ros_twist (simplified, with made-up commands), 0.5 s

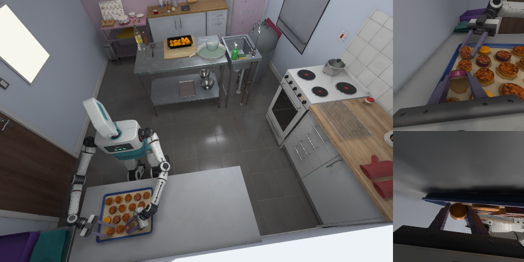R 699 -84 825, 35 83 -43, -92 39 0, 51. L 698 51 827, 30 -79 -54, -94 -35 0, 51. Base. Camera 832 592 2138, -55 3 -83, 14 99 -5

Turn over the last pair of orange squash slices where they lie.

right_twist: {linear: {x: 0.000, y: 0.000, z: 0.003}, angular: {x: 0.00, y: 0.00, z: 0.00}}
right_gripper: {position: 0.064}
left_twist: {linear: {x: 0.000, y: -0.001, z: 0.002}, angular: {x: 0.00, y: 0.00, z: -0.01}}
left_gripper: {position: 0.064}
cmd_vel: {linear: {x: 0.000, y: 0.000}, angular: {z: 0.000}}
